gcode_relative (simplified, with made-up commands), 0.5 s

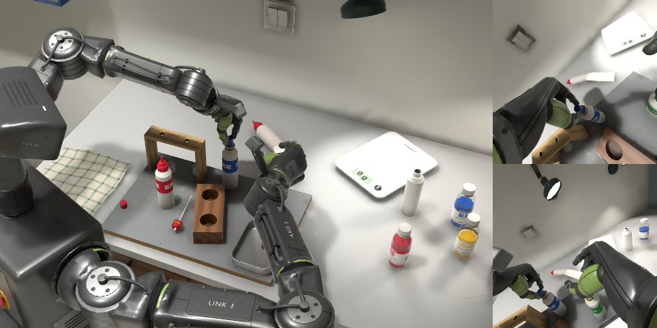R 547 -119 221, 35 82 -45, 94 -34 11, 23, tips 15 20 124, 15 74 126, 6 44 74, -10 40 66, -22 39 59. L 560 25 168, 0 0 -100, -98 -19 0, 5, tips 15 -32 124, 17 -60 126, 6 -44 65, -10 -41 57, -22 -41 52. Base. Camera -291 -846 1187, 53 51 -67, 69 -72 0

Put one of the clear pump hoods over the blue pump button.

T1 G91 G1 X0.0 Y0.0 Z0.0 A0.0 B0.0 C0.0 S23.9
T2 G91 G1 X-1.4 Y-0.8 Z8.5 A0.0 B0.0 C0.0 S18.0
T2 M100 (thumb) -0.1 8.2 0.1
T2 M100 (index) -1.2 -10.0 0.2
T2 M100 (middle) 0.0 0.1 3.8
T2 M100 (ring) -1.0 1.0 3.9
T2 M100 (little) -0.6 1.6 5.8
